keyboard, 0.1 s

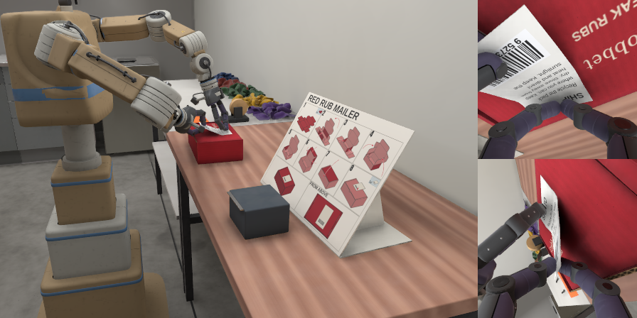R -128 395 1390, 40 40 83, -47 86 -19, 0, tips 0 -7 145, 0 5 146. L -49 412 1415, 33 94 -9, 27 -1 96, 0, tips 0 11 142, 0 -4 141. Base. Camera 502, 0 35 94, 100 0 0

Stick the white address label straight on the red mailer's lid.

R> r2 thumb 0 -4 3 index 0 6 4 L> a1 f1 z26 thumb 0 2 1
